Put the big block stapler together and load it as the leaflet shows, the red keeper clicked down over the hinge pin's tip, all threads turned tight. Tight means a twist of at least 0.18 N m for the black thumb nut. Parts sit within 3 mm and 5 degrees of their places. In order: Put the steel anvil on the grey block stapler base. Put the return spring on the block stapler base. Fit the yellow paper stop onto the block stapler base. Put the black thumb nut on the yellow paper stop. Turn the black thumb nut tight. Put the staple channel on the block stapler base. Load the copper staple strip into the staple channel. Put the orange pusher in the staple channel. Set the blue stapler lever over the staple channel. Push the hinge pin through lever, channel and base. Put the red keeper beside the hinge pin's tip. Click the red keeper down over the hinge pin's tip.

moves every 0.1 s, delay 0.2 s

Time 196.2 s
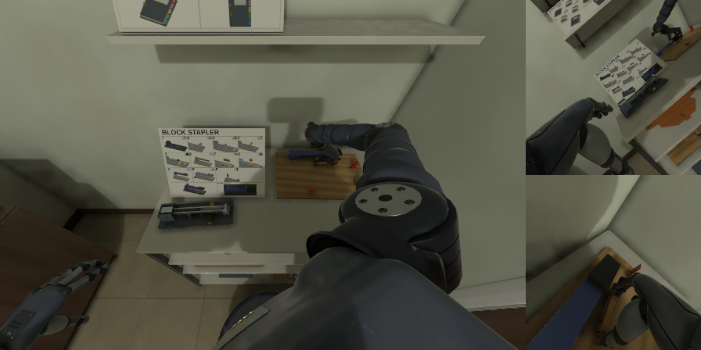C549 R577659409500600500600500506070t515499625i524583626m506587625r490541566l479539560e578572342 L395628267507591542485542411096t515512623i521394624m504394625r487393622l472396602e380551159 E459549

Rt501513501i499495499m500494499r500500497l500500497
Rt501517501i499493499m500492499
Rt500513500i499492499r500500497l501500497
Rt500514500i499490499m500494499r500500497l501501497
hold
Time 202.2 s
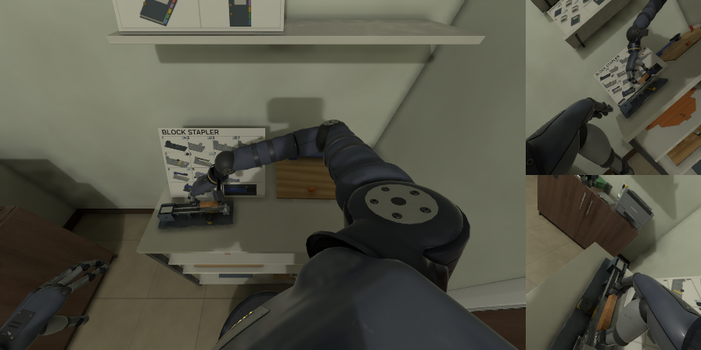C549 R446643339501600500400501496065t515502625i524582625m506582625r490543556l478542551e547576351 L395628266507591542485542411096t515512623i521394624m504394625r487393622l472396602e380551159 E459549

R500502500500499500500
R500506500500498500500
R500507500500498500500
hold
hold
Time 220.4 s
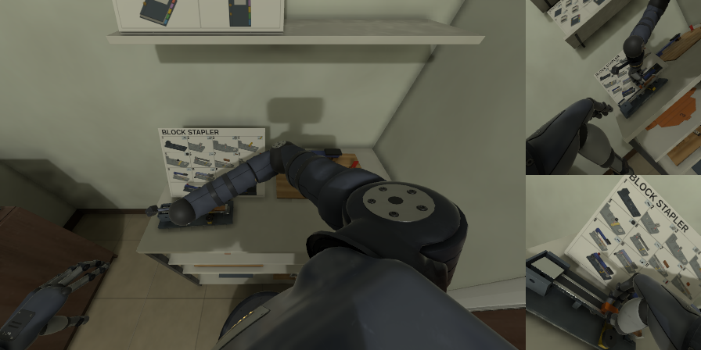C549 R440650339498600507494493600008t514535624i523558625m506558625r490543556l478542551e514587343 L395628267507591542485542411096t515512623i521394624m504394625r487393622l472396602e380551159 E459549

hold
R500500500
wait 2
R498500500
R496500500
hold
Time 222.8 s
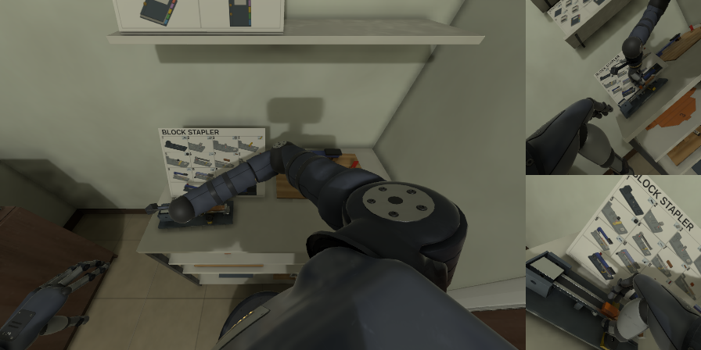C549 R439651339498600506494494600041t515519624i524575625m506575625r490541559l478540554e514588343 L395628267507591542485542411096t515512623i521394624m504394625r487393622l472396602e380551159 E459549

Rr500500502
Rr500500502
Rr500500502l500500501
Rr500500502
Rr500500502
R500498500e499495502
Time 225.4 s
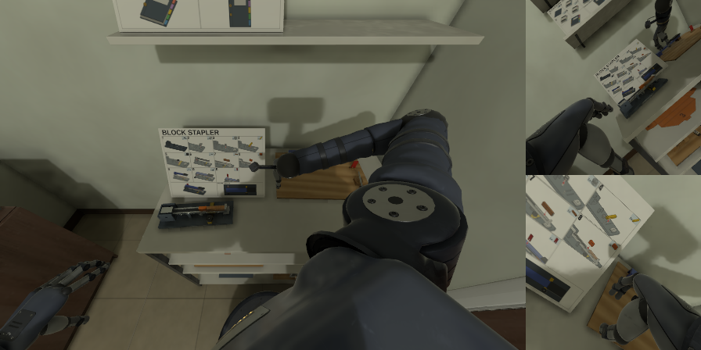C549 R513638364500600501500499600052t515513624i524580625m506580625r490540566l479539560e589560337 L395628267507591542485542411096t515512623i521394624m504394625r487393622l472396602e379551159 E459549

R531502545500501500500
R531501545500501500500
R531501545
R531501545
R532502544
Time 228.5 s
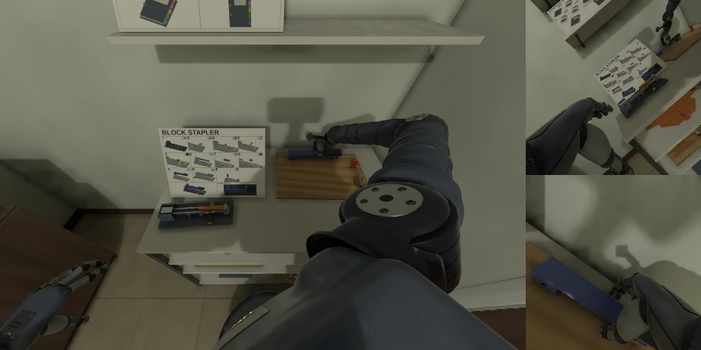C549 R570656423500600500503500600052t515513624i524580625m506580625r490540566l479539560e590562335 L395628267507591542485542411096t515512623i521394624m504394625r487393622l472396602e380551159 E459549

Rt500505500i500495500m500495500
hold
Rt500505500i500495500m500495500
Rt500504500i500495500m500495500
Rt500504500i500495500m500495500
Rt500504500i500495500m500495500
Rt500499500i500499500m501500500
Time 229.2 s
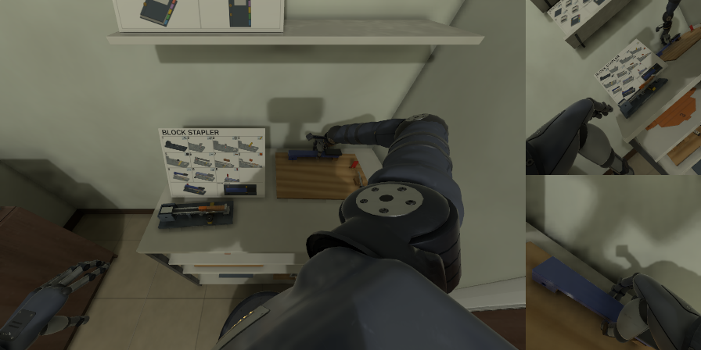C549 R570656423500600500503500600040t515519624i524574625m506574625r490540566l479539560e590562335 L395628267507591542485542411096t515512623i521394624m504394625r487393622l472396602e380551159 E459549

Rt501512498i499494499m500495498r500501499l500500499
Rt502525493i498488497m500489496r500500497l501500497
Rt503534488i498483495m499484494
Rt503532489r500500497l501501497
Rt503533489i498482495m499483494r500500497l501500497
Rr500500497l500500498
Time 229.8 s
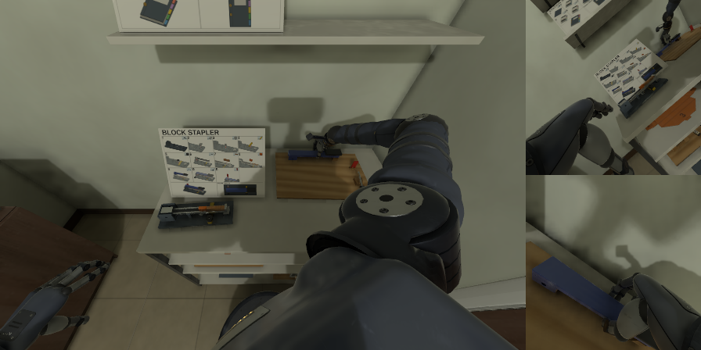C549 R570656423500600500503500600034t515523624i524571625m506571625r490540563l479539557e590562335 L395628267507591542485542411096t515512623i521394624m504394625r487393622l472396602e380551159 E459549

Rr500500497l500500498
hold
R500497500r500501497l500501498
R500492500
R498485495
R494479487r499501499l500501499
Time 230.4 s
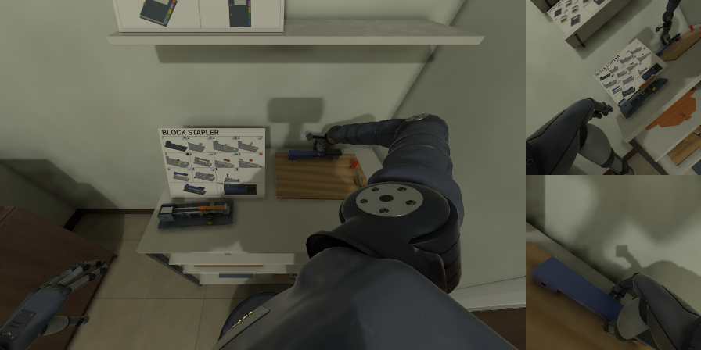C549 R570656423500600500503500600033t515522624i524571625m506571625r491540559l479540554e590562335 L395628267507591542485542411096t515512623i521394624m504394625r487393622l472396602e380551159 E459549

R490475475500499500500
R485475463
R482476455500499500500r500502499l500501499
R481478452
R481479452500499500500
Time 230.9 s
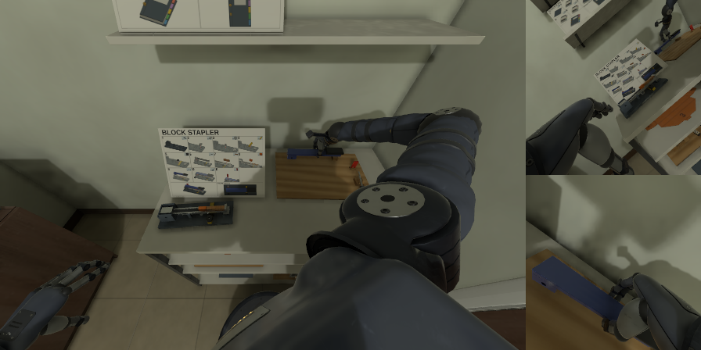C549 R565646413500600500502500600033t515522624i524571625m506571625r490541557l478541552e598554328 L395628266507591542485542411096t515512623i521394624m504394625r487393622l472396602e379551159 E459549

R480480452
R480480451499499500500
R480479451e512490479
R477480453499498501500
R472482456
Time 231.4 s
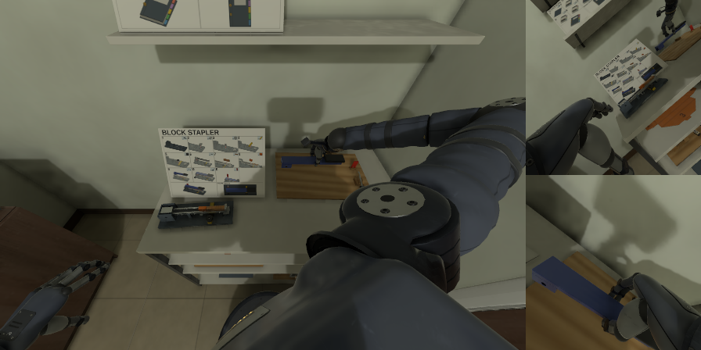C549 R555635387501600501501499600033t515522624i524571625m506571625r490543556l478542551e607544317 L395628266507591542485542411096t515512623i521394624m504394625r487393622l472396602e379551159 E459549

R465486462499499500500
R456490470
R449494479499499500500
R446496486499498500500
R446498489
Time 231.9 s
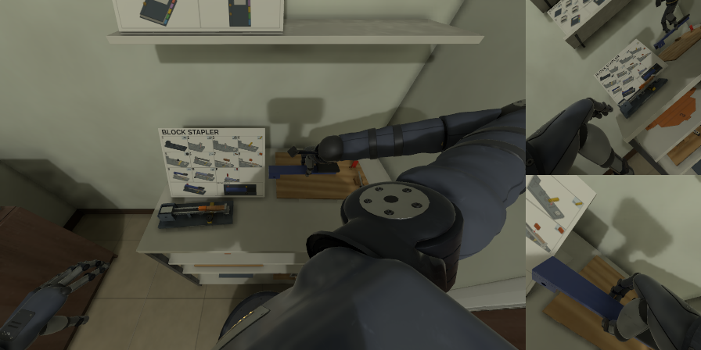C549 R538626366500600501499499600033t515522624i524571625m506571625r490543556l478542551e608544315 L395627267507591542485542411096t515512623i521394624m504394625r487393622l472396602e379551159 E459549

R445499490
R445499491500499500500
R445498491e451524536
R445498490500498500500
R445498490
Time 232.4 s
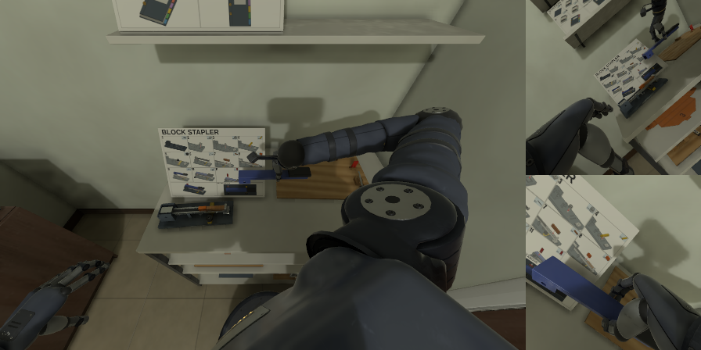C549 R509625360500600500497500600033t515522624i524571625m506571625r490543556l478542551e590559336 L395627266507591542485542411096t515512623i521394624m504394625r487393622l472396602e380551159 E459549

R446500489
R447501488500499500500
R447503486
R448506485500499500500e442514507
R449508483e444512503
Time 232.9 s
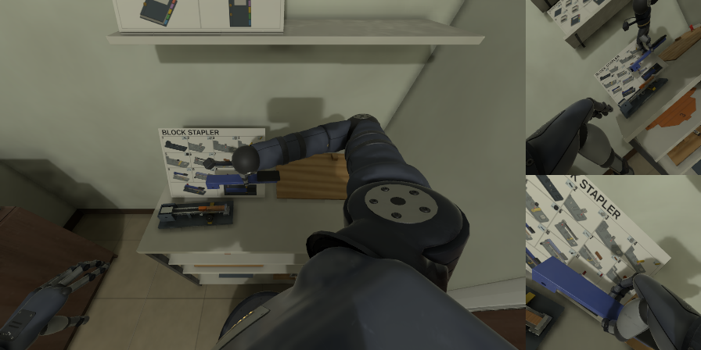C549 R483626355500600500495500600033t515522624i524571625m506571625r490543556l478542551e560571349 L395628266507591542485542411096t515512623i521394624m504394625r487393622l472396602e380551159 E459549

R450510481500499500500e445515497
R451512479e447515493
R452512480e449512490
R457511482e455510488
R465511485e464508488
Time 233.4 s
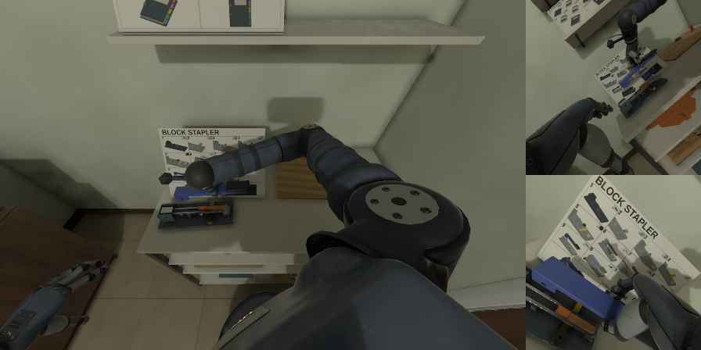C549 R453631345501600500493500600033t515522624i524571625m506571625r490543556l478542551e530579349 L395628266507591542485542411096t515512623i521394624m504394625r487393622l472396602e380551159 E459549

R477511490
R489509495
R497506499
hold
hold
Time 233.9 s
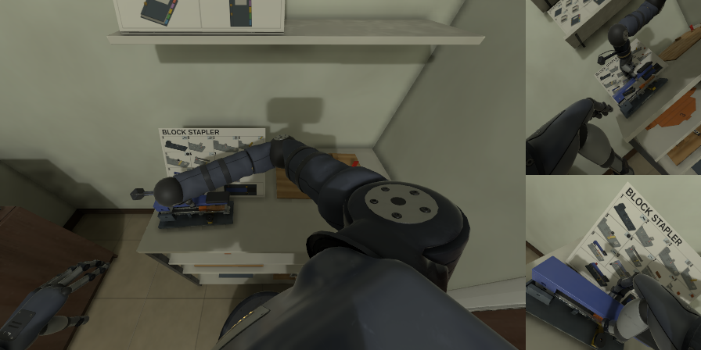C549 R437637339501600500493500600033t515522624i524571625m506571625r490543556l478542551e513584344 L395628267507591542485542411096t515512623i521394624m504394625r487393622l472396602e380551159 E459549

hold
hold
hold
R500501498507500498500
R500502497512500496500
R499503497509500497500
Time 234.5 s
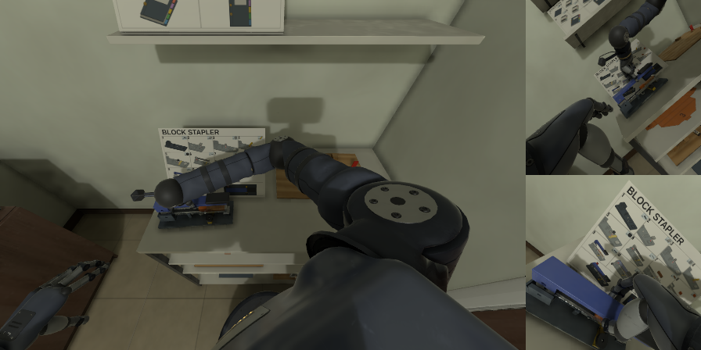C549 R436638339501600501493499600033t515522624i524571625m506571625r490543556l478542551e513584344 L395628267507591542485542411096t515512623i521394624m504394625r487393622l472396602e380551159 E459549

R499503499
R500503499501500500500
R501501497
R501499496
R501499496
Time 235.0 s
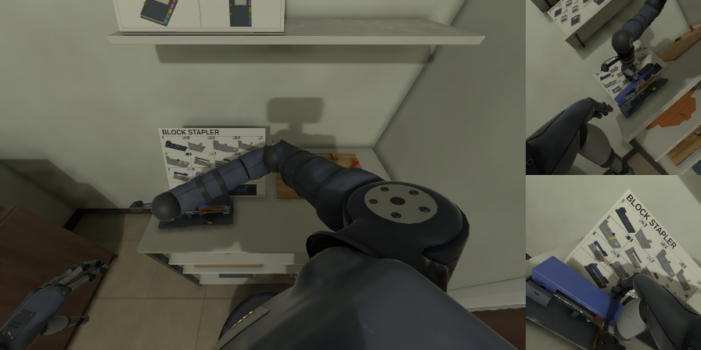C549 R436640338504599512493488599033t515522624i524571625m506571625r490543556l478542551e509585342 L395628267507591542485542411096t515512623i521394624m504394625r487393622l472396602e380551159 E459549

R500499497499500500500
R500500498498500500500
R500501501495500499500
R501502503492500499500
R500502505492500500500t502534488m499485495
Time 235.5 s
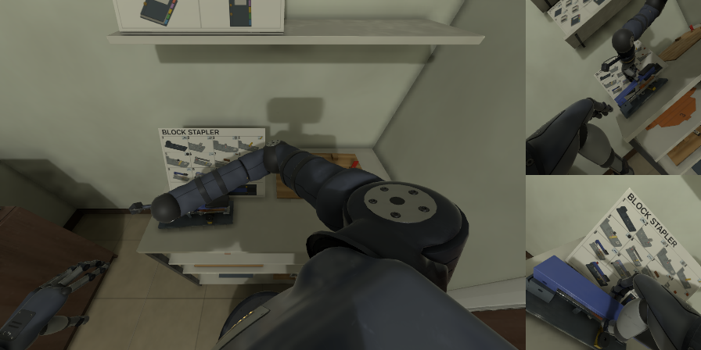C549 R436641337504599510493491599033t516522624i523571625m506570625r490543556l478542551e509586341 L395628267507591542485542411096t515512623i521394624m504394625r487393622l472396602e380551159 E459549

R500501505494500500500
R500501506
R500500506
R500501502
R500502498
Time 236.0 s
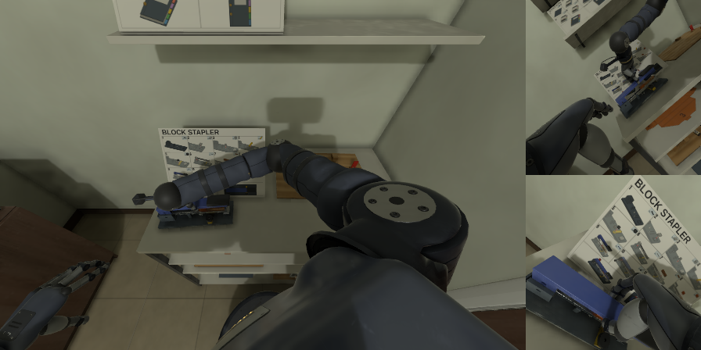C549 R436642339505600499493501600033t515522624i523571625m505571625r490543556l478542551e511586342 L395628267507591542485542411096t515512623i521394624m504394625r487393622l472396602e380551159 E459549

R500502497
R500502498e499498500
R501504499500500501500
R501505500500500502500
R502506500500500502500
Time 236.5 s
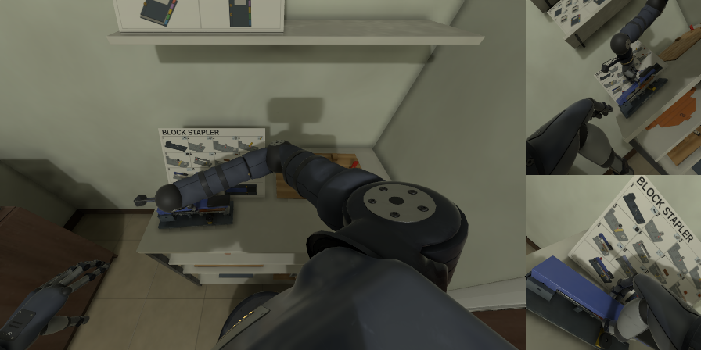C549 R436644339505600500493501600033t514522624i523571625m505571625r490543556l478542551e511586342 L395628267507591542485542411096t515512623i521394624m504394625r487393622l472396602e380551159 E459549

R501505499500500502500
R501504499500500502500
R501503500
R500502500500500501500
R499501500500500501500
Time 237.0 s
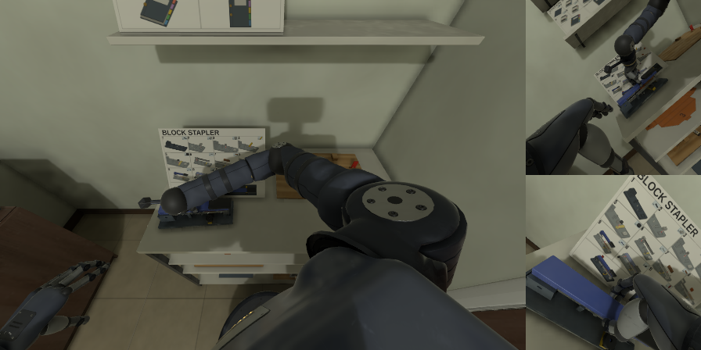C549 R436648339501600499493501600033t514522624i523571625m505571625r490543556l478542551e513588342 L395628267507591542485542411096t515512623i521394624m504394625r487393622l472396602e380551159 E459549

hold
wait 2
Rt502518496i500491498m500492498
Rt501500500i500499500m500499500
Rt500499500i500502500m500501500
Rt500498500i500503500m500503500
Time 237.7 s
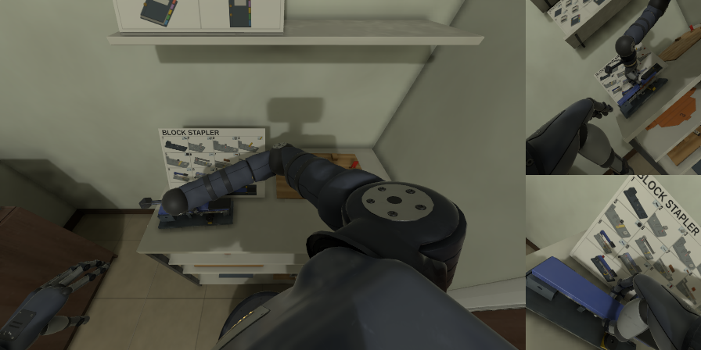C549 R436648339500600500493500600034t514522624i524571625m505571625r490543556l478542551e513588342 L395628267507591542485542411096t515512623i521394624m504394625r487393622l472396602e380551159 E459549

Rt500497500i500504500m500504500
Rt500494500i500506500m500506500r500499502l500499501
Rt500495500i500503500m500504500r500497504l501497503
Rt500498500i500502500r500499505l500499504
Rm501500500r500499503l500499503
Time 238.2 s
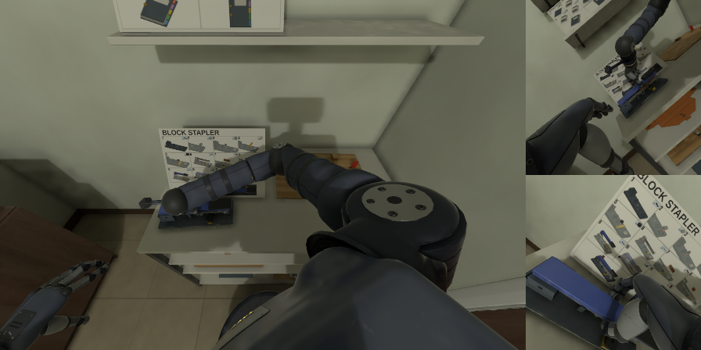C549 R436648339500600500493500600044t514517625i524576625m506576626r490543556l478542551e513588342 L395628267507591542485542411096t515512623i521394624m504394625r487393622l472396602e380551159 E459549

Rt501501500r500500502l501499505
R500499500r500500502
R500496500r500500502l501500504
R500492500r500500502
R501489500r500500502
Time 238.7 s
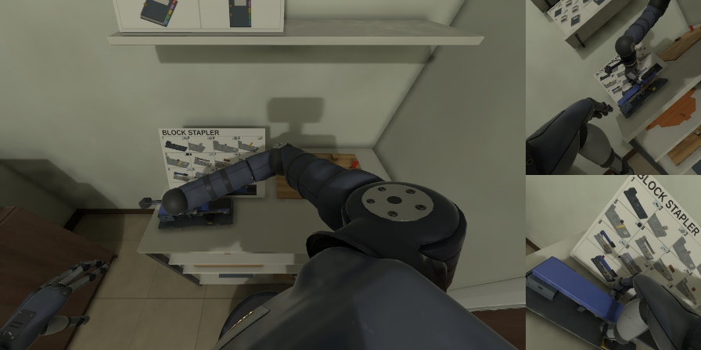C549 R436648339500600499493501600048t515515624i524578625m506578626r490541562l479539558e513588342 L395628267507591542485542411096t515512623i521394624m504394625r487393622l472396602e380551159 E459549

R501484500r500500502
R500477500
R500474500r500499501e498487506
R500476500r500499501e498488505
R500483500e499492503
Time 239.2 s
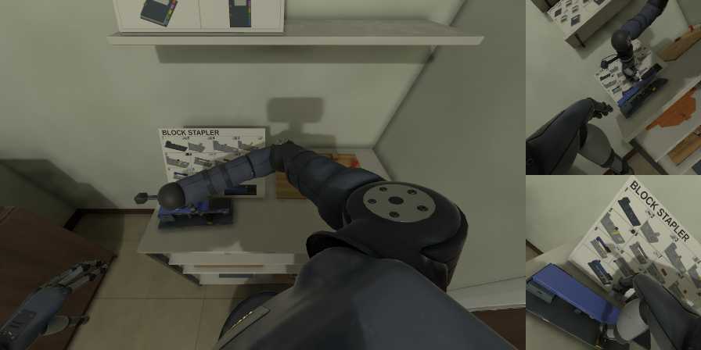C549 R436640339500600500493500600047t515515625i524578625m507578626r490541565l479539560e513586343 L395628267507591542485542411096t515512623i521394624m504394625r487393622l472396602e380551159 E459549

R500492500e499496501
hold
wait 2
Rt500497501i499504501m499495498
R500500500t500489501i497513501m498479487
Rt500480500i495519500m499472471
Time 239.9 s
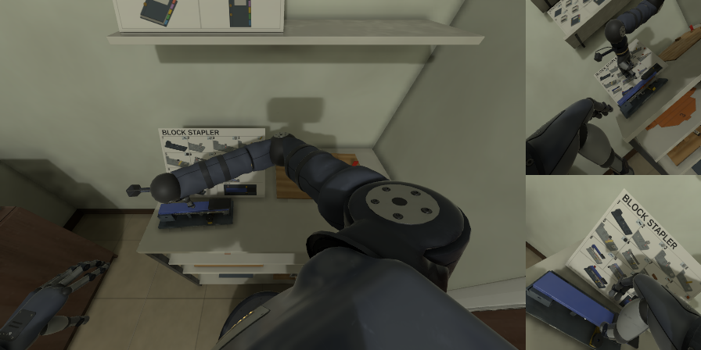C549 R436633339500600500493500600047t515515625i524578625m507578626r490540566l479539560e513582345 L395628267507591542485542411096t515512623i521394624m504394625r487393622l472396602e380551159 E459549

Rt500477498i494522498m501473458
Rt500483497i494515497m502487465
Rm501495480
Rt500497499m500499492
Rm500500497
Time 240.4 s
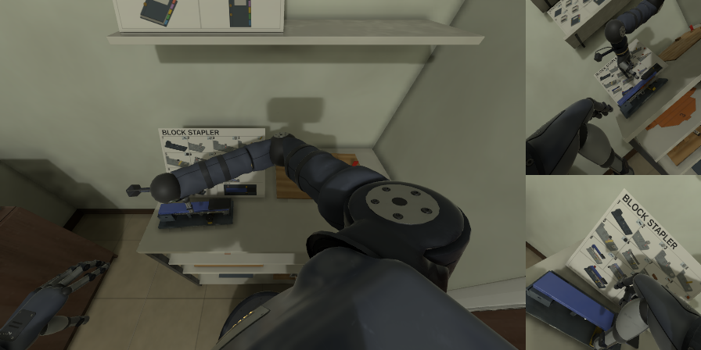C549 R436633339500600500493501600068t515491624i517603624m506544582r490540566l479539560e513582345 L395628267507591542485542411096t515512623i521394624m504394625r487393622l472396602e380551159 E459549

hold
hold
hold
R512501501t500505501i500496501
R525503503t500515502i500484502
R538505506t500516501i500483501
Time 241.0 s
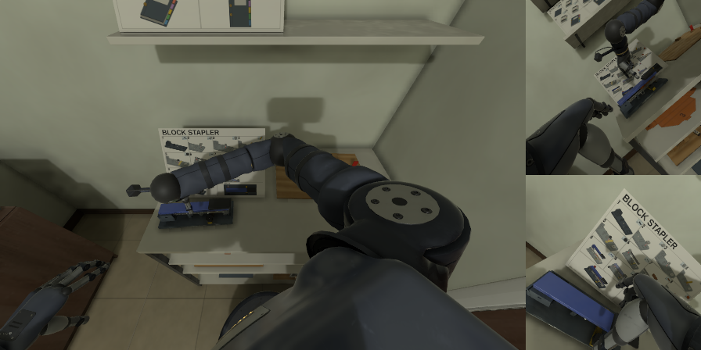C549 R437633339500600500493500600072t515488623i515605624m506544574r490540566l479539560e513582345 L395628267507591542485542411096t515512623i521394624m504394625r487393622l472396602e380551159 E459549

R547506507t500513500i500487500
R552507508t500511500i500489500e550496508
R554507507t500514500i500487500e553493506
R554507507t500514500i500487500e555492502
R554507507t500511500i500493500e555491498
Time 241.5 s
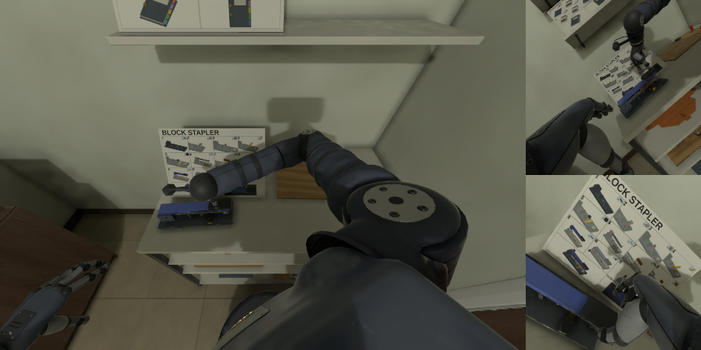C549 R459636342500600500493500600040t515509624i515583625m506544574r490540566l479539560e532582349 L395628267507591542485542411096t515512623i521394624m504394625r487393622l472396602e379551159 E459549

R554505507500498499500t500503500i500495500e557486495
R554505506500494498500t500501500e560482491
R554505506500489497500t500499500i500499500e561476486
R554504506500485496500t501506499i501493499m500500499r500500499l500500499
R554504506501483496500t500503500i500499500m499500500r500500501l500499500
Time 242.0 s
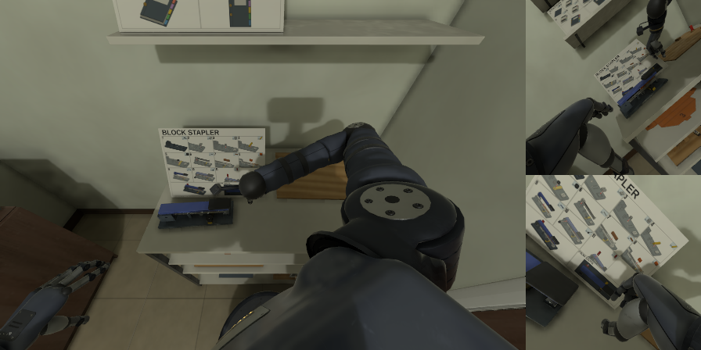C549 R486639345501600500489500599023t515520624i515572625m506544574r490540566l479539560e563575347 L395628267507591542485542411096t515512623i521394624m504394625r487393622l472396602e380551159 E459549

R554504506501482496500t500505499i500495499m500500499r500501500l500500499
R554504506501482496500t499499500i499502500m500500501r500500501l500500501
R554503506502482496500t500499500
R554504505502482497500
R554504506502482497500
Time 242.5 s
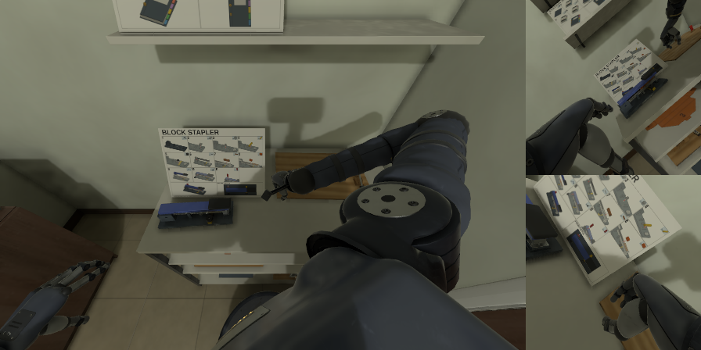C549 R518642349509600504456501590017t515524624i515569625m506544574r490540566l479539560e594558332 L395628267507591542485542411096t515512623i521394624m504394625r487393622l472396602e379551159 E459549

R554504506503482497500
R554504507503482497500
R554505508503482497500
R553505509503482498500
R553505509503482498500
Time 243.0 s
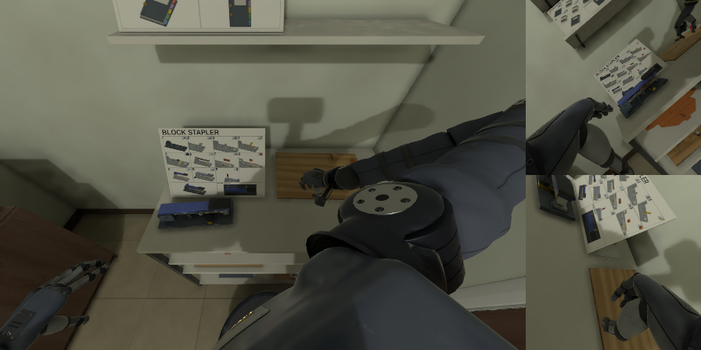C549 R547644353513598513429500570019t515523624i515570625m506544574r490540566l479539560e609539311 L395628267507591542485542411096t515512623i521394624m504394625r487393622l472396602e380551159 E459549

R554505509503482498500
R554506510503482498500
R554506510504482498500
R553506510504482498500e507519483
R553506510504482499500e504520492
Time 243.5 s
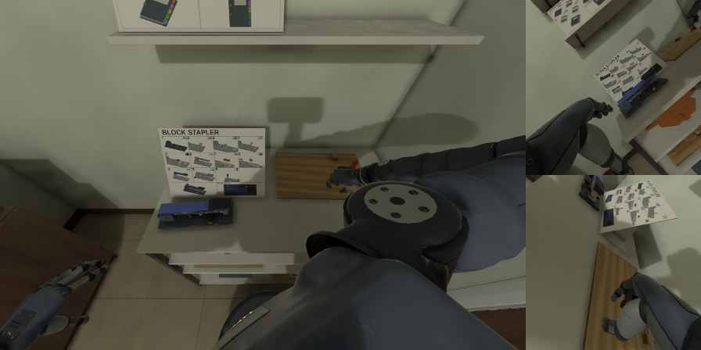C549 R574646358511597522411500545019t515523624i515570625m506544574r490540566l479539560e616538295 L395628267507591542485542411096t515512623i521394624m504394625r487393622l472396602e380551159 E459549

R552506511504482499500e502522499
R551506510504483499500e501523504
R544507509503486499500e497522510
R534508507502490500500e496519512
R519508504501494500500e497515510
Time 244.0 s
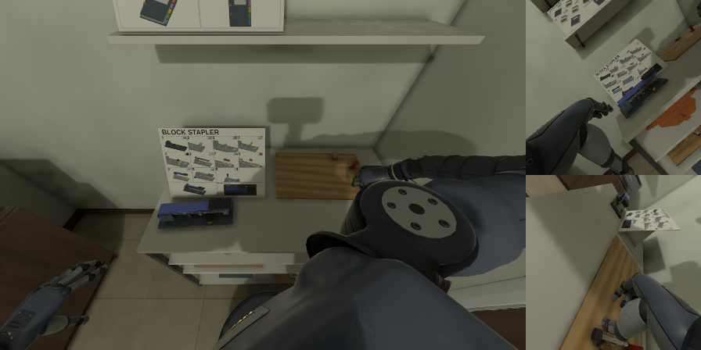C549 R604650364504594533401500511019t515523624i515570625m506544574r490540566l479539560e618550290 L395627267507591542485542411096t515512623i521394624m504394625r487393622l472396602e380551159 E459549

R508507502501497499500e498508507
R502505501e499503504
Re500502502
R500500500500500500500
hold
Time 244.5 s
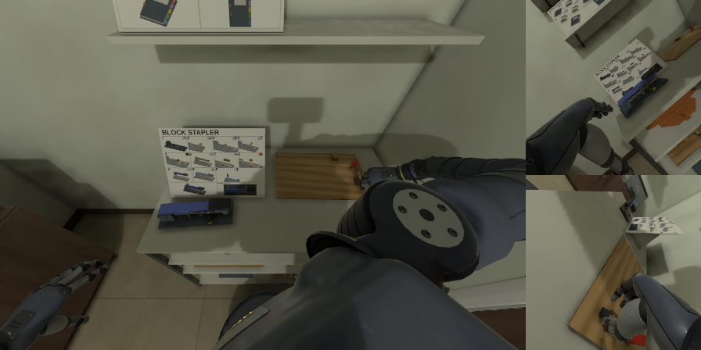C549 R612653366501594535400500503019t515523624i515570625m506544574r490540566l479539560e617557294 L395628267507591542485542411096t515512623i521394624m504394625r487393622l472396602e380551159 E459549

hold
hold
R500505503500498499500
R501509506500496498500
R501512507
R501512506
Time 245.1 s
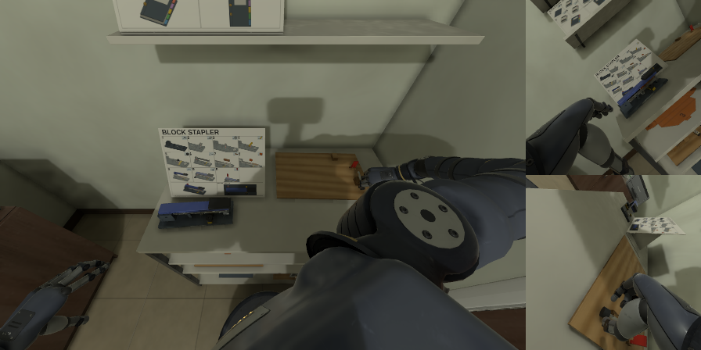C549 R612655367501594535400501501019t515523624i515570625m506544574r490540566l479539560e617558296 L395627267507591542485542411096t515512623i521394624m504394625r487393622l472396602e380551160 E459549

R500509504500499500500e497512504
R500506502e499514500
R500504501e499509496
R500503500e500506497
hold
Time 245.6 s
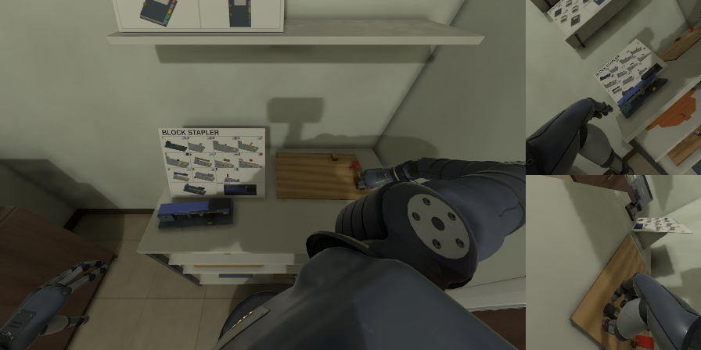C549 R612660369501594535400502498019t515523624i515570625m506544574r490540566l479539560e615564299 L395628267507591542485542411096t515512623i521394624m504394625r487393622l472396602e380551159 E459549

hold
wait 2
Rt500504500i500497500
hold
Rt500504500i500496500
Rt500503500i500496500
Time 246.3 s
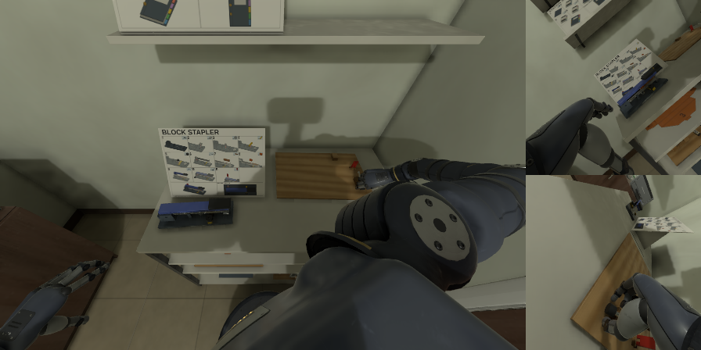C549 R612660369501594535400502498018t515524624i515570625m506544574r490540566l479539560e615565298 L395627267507591542485542411096t515512623i521394624m504394625r487393622l472396602e380551159 E459549

Rt500503500
Rt500503500i500496500
Rt500503500i500496500
Rt499503500i500496500
Rt500503499i501496499l500500499
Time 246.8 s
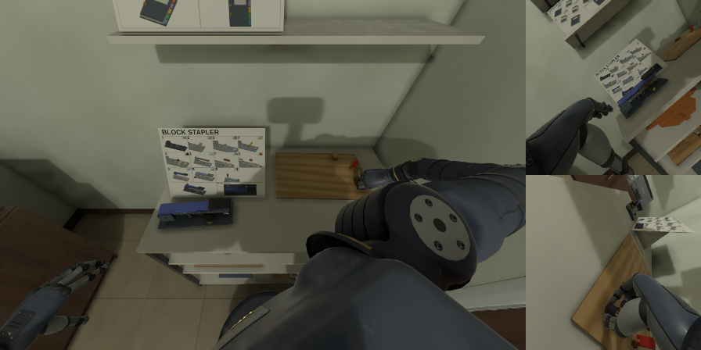C549 R612660369501594535400502498010t515529624i515564625m506544574r490540566l479539560e615565298 L395627267507591542485542411096t515512623i521394624m504394625r487393622l472396602e380551159 E459549

Rt501514496i502486496m500500497r500500498l500500497
Rt503524491i504477490r500500497l501500497
Rt503526490i504475489m500500497r500500497
Rt503527489i505474489m500500497r500500497l501501497
Ri503475489m500500497r500500497
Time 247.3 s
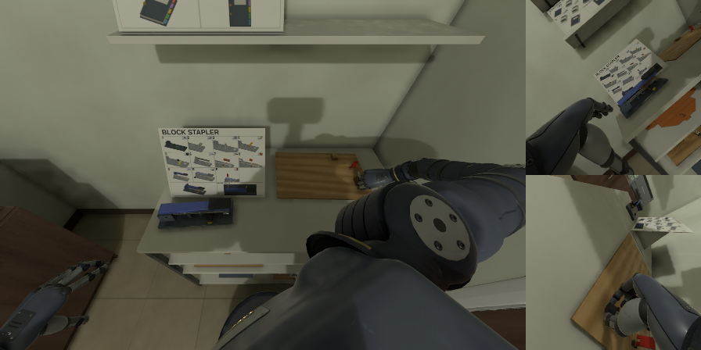C549 R612660369501594535400502498007t515531624i515562625m506544573r490540565l479539558e615565298 L395627267507591542485542411096t515512623i521394624m504394625r487393622l472396602e380551159 E459549

Rm500500497r500500497l500500498
Rm500500497r500500497l500500498
hold
R500497500m500500497r500501497l500501498
R500493500
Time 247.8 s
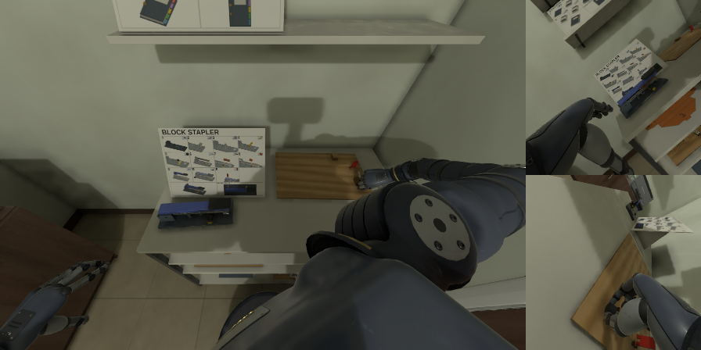C549 R612660369501594535400502498006t515532624i515561625m506544568r491540560l479540554e615565298 L395628267507591542485542411096t515512623i521394624m504394625r487393622l472396602e380551159 E459549

R495488498m500500497l500501498
R485484495m500501498r499501499
R472485491
R459489486
R450492484m500500499r500501499l500501499e505484485
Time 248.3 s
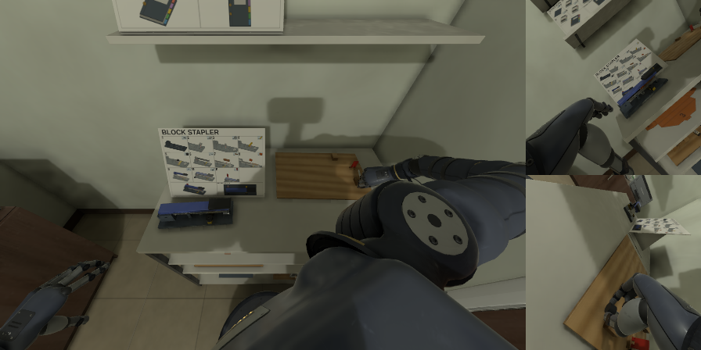C549 R609655368501594535400502498006t515532624i515561625m506544564r490541557l479541551e616561296 L395627266507591542485542411096t515512623i521394624m504394625r487393622l472396602e379551159 E459549

R447494483e503486489
R446495483e501486496
R446496482e499486501
R446496482e497487509
R446496482e496487514
